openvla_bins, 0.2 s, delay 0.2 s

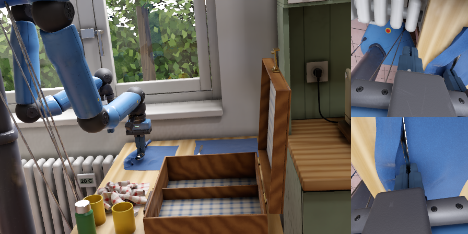R -137 133 1805, 9 95 29, 99 -5 -13, 6. L -271 52 1889, 10 95 28, 99 -6 -13, 2. Base. Camera 659, -10 -95 -28

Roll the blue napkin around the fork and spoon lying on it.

131 126 127 128 128 128 1 128 128 128 128 128 128 16 128 128 128
